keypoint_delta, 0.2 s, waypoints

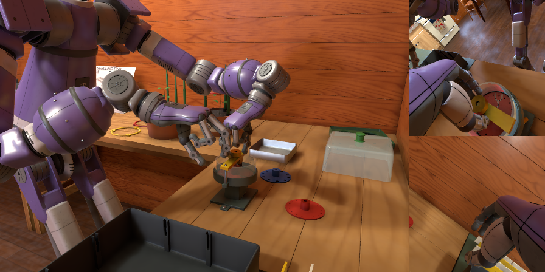R 13 223 584, 45 88 -14, 84 -47 -27, 39, tips 15 20 124, 24 74 125, 6 74 126, -10 40 66. L 85 293 796, 0 100 0, 87 0 50, 38, tips 15 -20 124, 23 -73 126, 6 -73 125, -10 -40 66. Base. Camera 434, 0 30 95, 100 1 0

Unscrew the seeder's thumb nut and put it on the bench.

R500500500496502501504497499t500500500i500500500m500500500r500500500 L499499499499500479501500521t500495500i500507499m500505500r500500500 B500500500
